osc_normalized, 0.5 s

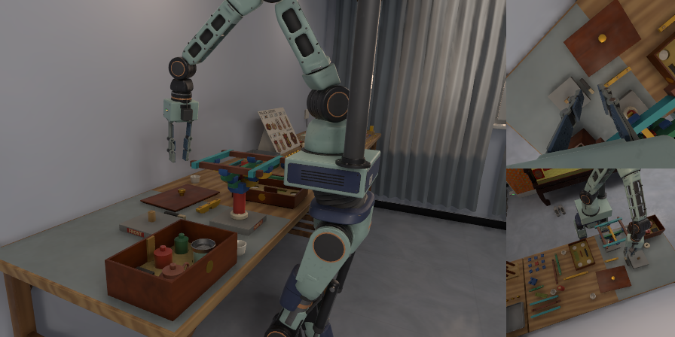R 483 142 1016, 13 -7 -99, -44 -90 0, 36. Base. Camera -245 1054 1273, 43 -87 -25, -89 -45 3

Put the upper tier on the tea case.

[-0.081, -0.696, -0.187, 0.031, 0.080, 0.261, 0.41, 0.000, 0.000, 0.000]
